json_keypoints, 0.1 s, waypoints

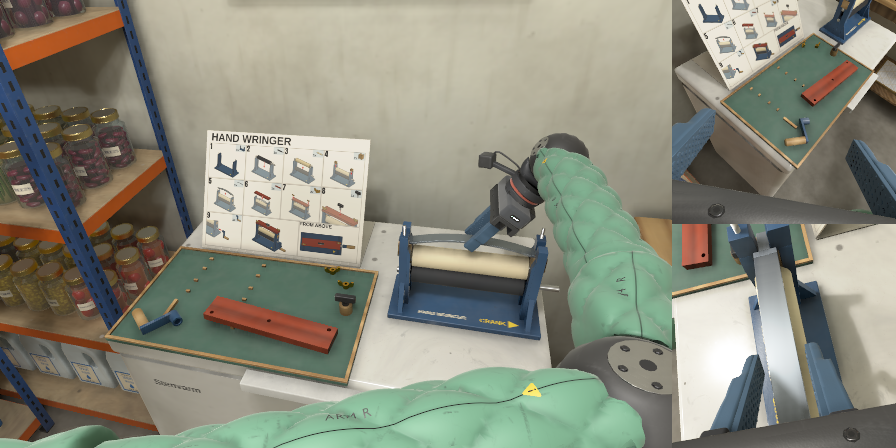R 606 -868 187, 19 53 -82, 94 -35 -1, 36. L 693 -11 382, 18 -79 -59, -98 -19 -4, 110. Base. Camera -76 -567 735, 82 -5 -58, -10 -99 -6
{"right": {"points": [582.9, -931.6, 286.4, 579.6, -857.8, 187.8, 631.7, -877.4, 187.1]}, "left": {"points": [671.8, 83.2, 453.5, 629.4, -23.4, 379.6, 756.9, 1.4, 385.0]}, "base": [0.0, 0.0, 0.000]}

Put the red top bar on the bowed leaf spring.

{"right": {"points": [573.2, -927.1, 338.1, 568.2, -852.6, 239.2, 626.3, -874.5, 239.2]}, "left": {"points": [671.8, 83.1, 453.4, 629.5, -23.7, 379.6, 757.0, 1.2, 385.1]}, "base": [-0.3, 0.2, 0.000]}
